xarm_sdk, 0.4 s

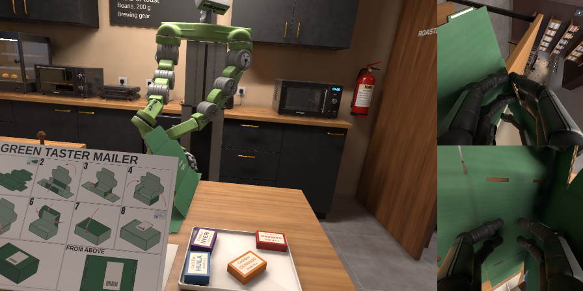R 686 -29 810, 21 48 -85, -9 88 47, 23, tips 18 -18 145, 18 21 147, -18 19 146, -18 -21 146. L 550 36 806, 61 72 -33, -2 43 90, 0, tips 19 4 146, 18 -10 146, -18 6 140, -18 19 149. Base. Camera 1630 185 1243, -96 -4 -28, -6 100 8
right.set_servo_cartesian([686.2, -28.5, 809.7, 151.0, 13.1, 178.5])
right.set_gripper_position(155)
right.move_thumb(18.4, -18.1, 145.1)
right.move_index(18.4, 20.8, 146.8)
right.move_middle(-18.4, 19.1, 146.4)
right.move_ring(-18.4, -21.0, 146.3)
left.set_servo_cartesian([549.9, 35.7, 805.9, 110.0, 15.8, 145.6])
left.set_gripper_position(0)
left.move_thumb(19.4, 4.2, 146.2)
left.move_index(18.4, -9.8, 146.3)
left.move_middle(-18.4, 5.6, 140.0)
left.move_ring(-18.4, 19.3, 148.5)
base.move(0.0, 0.0, 0.0)

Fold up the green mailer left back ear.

right.set_servo_cartesian([683.6, -28.3, 795.0, 151.0, 13.0, 178.8])
right.set_gripper_position(334)
right.move_thumb(17.8, -44.4, 150.1)
right.move_index(18.4, 20.6, 146.1)
right.move_middle(-18.4, 22.1, 146.4)
right.move_ring(-18.4, -21.3, 146.4)
left.set_servo_cartesian([550.6, 40.1, 805.5, 121.4, 20.9, 148.7])
left.set_gripper_position(3)
left.move_thumb(18.4, -16.9, 133.6)
left.move_index(18.4, 22.4, 126.6)
left.move_middle(-18.4, 20.2, 130.0)
left.move_ring(-18.4, -19.6, 128.0)
